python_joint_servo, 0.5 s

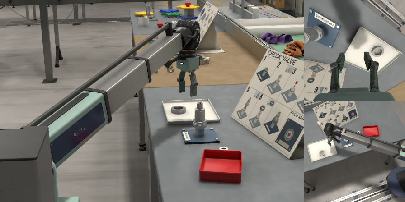R joints 34 102 215 215 0 -101 24, 774 -487 130, 0 0 -100, 84 54 0, 54. Torso joints 590. Base. Camera -1019 -263 673, 95 -5 -31, -6 -100 -2
arm.servo_j([0.592, 1.772, 0.215, 0.215, 0.001, -1.768, 0.411])
arm.gripper.move(0.054)
torso.move(0.590)
base.move(0.000, 0.000, 0.000)

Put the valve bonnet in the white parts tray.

arm.servo_j([0.685, 1.828, 0.184, 0.184, 0.004, -1.831, 0.737])
